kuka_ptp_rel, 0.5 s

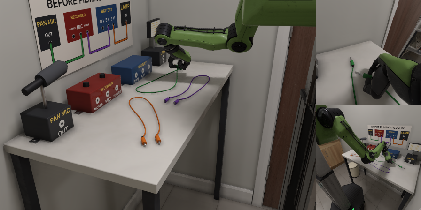R joints 4 37 92 -112 154, 370 -512 32, 28 -35 -89, -88 -47 -10, 2, tips 18 34 106, 19 58 108, 6 45 63, -10 43 56. Torso joints 786. Base. Camera 154 726 419, 22 -89 -41, -97 -23 -2

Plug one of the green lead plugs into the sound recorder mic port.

PTP_REL {A1 -1.59, A2 -9.39, A3 13.66, A4 0.13, A5 -12.90}
GRIP(0.0)
SET_thumb({thumb_x 0.1, thumb_y 3.2, thumb_z -1.2})
SET_index({index_x 0.0, index_y -2.5, index_z -1.6})
SET_ring({ring_x 0.0, ring_y 1.3, ring_z 0.1})
